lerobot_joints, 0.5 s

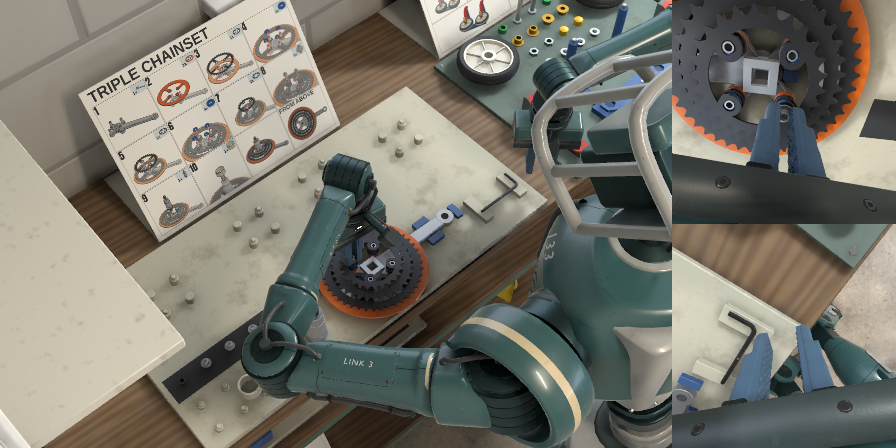R joints 107 67 -117 132 -93 77 -66, 331 -253 77, 0 -1 -100, -76 -65 0, 23. L joints 71 31 -76 101 -105 97 56, 446 103 63, 0 0 -100, 20 98 0, 9. Torso joints 367. Base. Camera -178 693 1347, 43 -39 -81, -71 -70 -4
{"right_j1.pos": 106.5, "right_j2.pos": 66.5, "right_j3.pos": -116.8, "right_j4.pos": 132.2, "right_j5.pos": -93.1, "right_j6.pos": 77.4, "right_j7.pos": -65.8, "right_grip.pos": 21, "left_j1.pos": 71.4, "left_j2.pos": 30.8, "left_j3.pos": -75.8, "left_j4.pos": 101.2, "left_j5.pos": -105.0, "left_j6.pos": 97.1, "left_j7.pos": 56.2, "left_grip.pos": 8, "t1.pos": 366.8, "forward.pos": 0.0, "left.pos": 0.0, "turn_left.pos": 0.0}

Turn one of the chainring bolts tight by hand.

{"right_j1.pos": 106.5, "right_j2.pos": 66.5, "right_j3.pos": -116.8, "right_j4.pos": 132.2, "right_j5.pos": -93.1, "right_j6.pos": 77.4, "right_j7.pos": -65.7, "right_grip.pos": 21, "left_j1.pos": 75.2, "left_j2.pos": 31.5, "left_j3.pos": -80.5, "left_j4.pos": 101.1, "left_j5.pos": -102.4, "left_j6.pos": 94.2, "left_j7.pos": -10.9, "left_grip.pos": 0, "t1.pos": 366.8, "forward.pos": 0.0, "left.pos": 0.2, "turn_left.pos": 0.0}
